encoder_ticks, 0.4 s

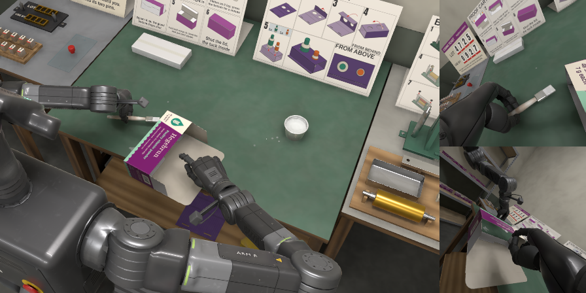R joints 60 70 -97 118 67 7 -6, 391 -147 871, 31 45 -84, 48 69 55, 0, tips 32 78 95, 29 110 121, 5 40 64, -10 38 59, -22 37 54. L joints 62 35 -80 103 28 -87 89, 507 151 843, 0 0 -100, -93 -37 0, 8, tips 15 -35 124, 23 -58 125, 6 -58 125, -10 -42 56, -22 -42 51. Torso joints 310. Base. Camera -232 -493 1976, 54 24 -81, 42 -91 1
2730,2847,940,3394,2806,2124,1981,0,32,78,95,29,110,121,5,40,64,-10,38,59,-22,37,54,2758,2448,1137,3216,2370,1059,3066,8,15,-35,124,23,-58,125,6,-58,125,-10,-42,56,-22,-42,51,310,0,0,2048

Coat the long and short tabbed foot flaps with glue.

2942,2789,681,3318,2622,2287,2163,0,33,78,95,29,110,121,5,40,64,-10,38,59,-22,37,54,2758,2448,1138,3216,2371,1059,3066,0,15,-45,121,22,-53,124,5,-54,123,-11,-42,57,-21,-41,51,310,0,0,2048
